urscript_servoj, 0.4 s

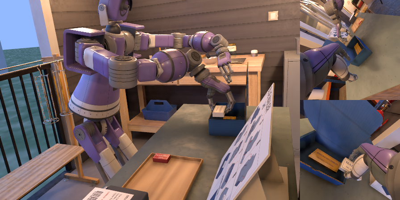R joints 99 37 -86 102 46 -71 67, 567 -91 110, 0 0 -100, 100 6 0, 37, tips 15 19 124, 21 71 125, 4 71 125, -12 71 121. L joints 97 61 -80 90 119 -50 -79, 553 209 151, 38 -13 -92, -4 99 -15, 37, tips 15 -11 124, 15 -83 126, 7 -43 74, -10 -41 66. Torso joints 468. Base. Camera 763 -1093 468, -43 86 -28, 90 41 -11
servoj([1.7284, 0.6522, -1.5065, 1.7747, 0.7996, -1.2443, 1.1658]) # right
rq_move(157) # right
set_thumb([0.015, 0.019, 0.124]) # right
set_index([0.021, 0.071, 0.125]) # right
set_middle([0.004, 0.071, 0.125]) # right
set_ring([-0.012, 0.071, 0.121]) # right
servoj([1.6915, 1.0644, -1.3923, 1.5757, 2.0849, -0.8676, -1.3840]) # left
rq_move(157) # left
set_thumb([0.015, -0.011, 0.124]) # left
set_index([0.015, -0.083, 0.126]) # left
set_middle([0.007, -0.043, 0.074]) # left
set_ring([-0.010, -0.041, 0.066]) # left
set_torso([0.468])
set_base([0.000, 0.000, 0.0000])

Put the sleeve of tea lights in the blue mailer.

servoj([1.7354, 0.3699, -1.5179, 1.6166, 0.7580, -1.3263, 1.2628]) # right
rq_move(196) # right
set_thumb([0.015, 0.032, 0.122]) # right
set_index([0.021, 0.065, 0.124]) # right
set_middle([0.004, 0.067, 0.124]) # right
set_ring([-0.012, 0.069, 0.121]) # right
servoj([1.6916, 1.0653, -1.3914, 1.5766, 2.0860, -0.8678, -1.3846]) # left
rq_move(156) # left
set_index([0.015, -0.083, 0.125]) # left
set_base([0.000, 0.000, 0.0003])
